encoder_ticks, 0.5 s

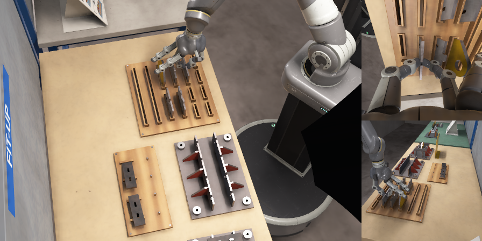R joints 91 35 23 119 -30 27 -23, 235 -459 62, 10 -7 -99, 80 -58 12, 0, tips 0 -14 175, 30 124 158, 0 9 177, -30 124 158. Torso joints 837. Base. Camera 1134 242 1477, -41 -33 -85, -66 75 3
3087,2449,2310,3404,1710,2358,1784,0,0,-14,175,30,124,158,0,9,177,-30,124,158,837,0,0,2048

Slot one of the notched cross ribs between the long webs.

3038,2330,2330,3465,1751,2401,1933,0,0,10,163,30,108,169,0,-25,157,-30,108,169,837,0,0,2048
